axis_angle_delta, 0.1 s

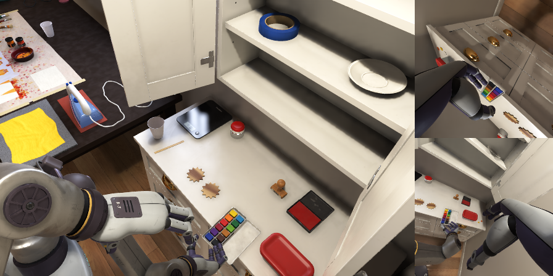R 334 -205 530, 0 0 -100, 99 -14 0, 106, tips 16 -12 136, 28 115 137, 5 116 138, -18 116 134. L 495 -104 77, 50 76 -41, -49 65 59, 56, tips 17 -15 137, 26 -87 138, 5 -88 138, -15 -88 134. Camera 317 -455 1043, 31 58 -75, 88 -47 0

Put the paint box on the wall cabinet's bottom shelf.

right position: 0.0 0.0 0.0
left position: -0.9 -0.2 -0.8; rotation: 0.68 0.10 -0.72 14.5; gripper: 5.6; thumb: 0.0 0.0 0.0; index: 0.0 0.0 0.0; middle: 0.0 0.0 0.0; ring: 0.0 0.0 0.0
